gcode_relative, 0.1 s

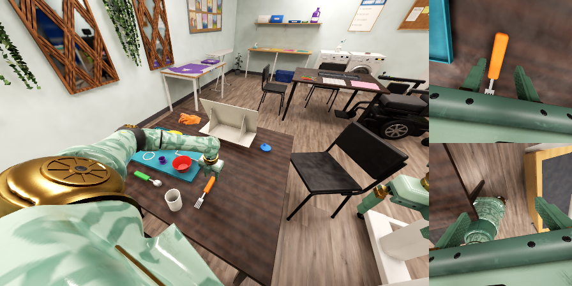R 520 -163 310, -1 -1 -100, 25 -97 0, 110. L 434 376 78, 1 0 -100, 30 -95 0, 48. Base. Head 43 40. Camera 115 58 677, 56 52 -64, 68 -73 0

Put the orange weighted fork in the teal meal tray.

T2 G91 G1 X-1.1 Y0.7 Z-1.2
